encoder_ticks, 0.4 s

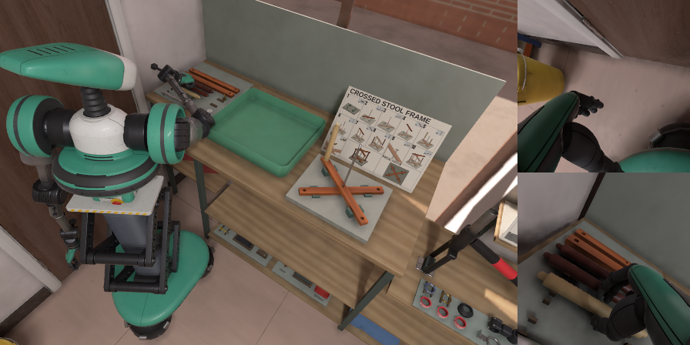R joints 62 11 -48 70 1 -82 72, 693 -109 879, 20 -1 -98, 83 -54 18, 25, tips 15 26 124, 24 67 125, 6 66 125, -10 40 66, -22 39 59. L joints -7 10 5 22 12 -19 97, -5 334 321, 5 -47 -88, 40 -80 45, 96, tips 15 12 123, 21 -106 124, 4 -106 125, -13 -107 122, -28 -104 102. Torso joints 233. Base. Camera -693 -470 1829, 66 -3 -75, 2 -100 6
2753,2172,1500,2839,2063,1115,2867,25,15,26,124,24,67,125,6,66,125,-10,40,66,-22,39,59,1963,2161,2103,2301,2188,1829,3146,96,15,12,123,21,-106,124,4,-106,125,-13,-107,122,-28,-104,102,233,0,0,2048

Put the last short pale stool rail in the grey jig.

2753,2172,1500,2834,2065,1117,2866,16,15,31,124,24,62,125,6,62,125,-10,40,66,-21,39,59,1962,2160,2103,2305,2186,1826,3148,96,15,12,123,21,-106,124,4,-106,125,-13,-107,122,-28,-104,102,233,0,0,2048
